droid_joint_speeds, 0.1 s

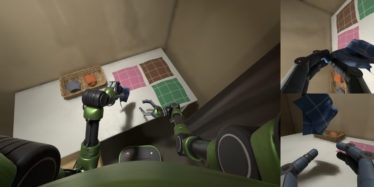R joints 9 4 51 76 -103 -39, 448 -40 960, 49 87 -2, 87 -49 6, 39, tips 0 -29 145, 12 28 147, -12 27 146. L joints -12 -14 139 8 -101 8, 485 113 1201, 87 -22 -44, -47 -7 -88, 0, tips 0 4 146, 12 -4 147, -12 -4 147. Torso joints 827. Base. Head -3 62. Camera 97 -4 1814, 47 -2 -88, -5 -100 0

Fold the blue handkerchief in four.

[-0.01, 0.04, -0.16, 0.06, 0.00, -0.04, 0.69, 0.000, 0.000, 0.000, 0.000, 0.000, 0.000, 0.000, 0.000, 0.000, 0.00, 0.00, 0.00, 0.00, 0.00, 0.00, 1.00, 0.000, 0.000, 0.000, 0.000, 0.000, 0.000, 0.000, 0.000, 0.000, 0.000, 0.000, 0.000, 0.00, 0.00, 0.00]
